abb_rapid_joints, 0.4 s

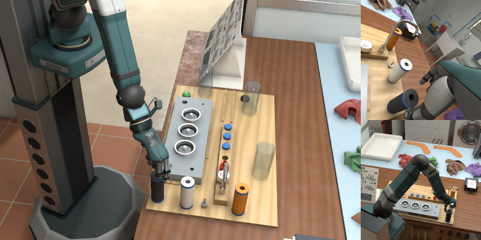R joints 31 38 119 -13 0, 518 -256 146, 0 0 -100, 86 -51 0, 42, tips 15 8 125, 15 86 126, 6 43 75. Torso joints 776. Base. Camera 923 -1009 1096, -31 68 -66, 90 43 3
MoveAbsJ [30.8,37.7,118.9,-13.3,-0.1], vmax, fine, tool0;
g_MoveTo 41.9;
Set_thumb [14.9,7.9,124.6];
Set_index [15.5,86.1,125.8];
Set_middle [6.3,43.4,74.7];
Set_torso [775.7];
Set_base [0.0,0.0,0.0];

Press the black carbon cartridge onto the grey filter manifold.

MoveAbsJ [30.9,42.7,117.9,-17.6,-0.3], vmax, fine, tool0;
g_MoveTo 34.0;
Set_thumb [14.9,13.7,124.6];
Set_index [14.7,80.8,125.9];
Set_middle [6.3,43.4,74.2];
